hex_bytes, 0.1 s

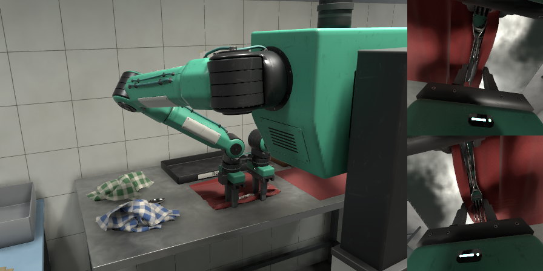R 190 552 1154, -1 100 3, -41 -3 91, 38. L 84 552 1105, -1 100 3, 41 3 -91, 37. Base. Camera 567, -1 27 96, 100 3 0

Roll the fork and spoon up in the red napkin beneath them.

800800800800800800ABB800800800800800800AD7800800800
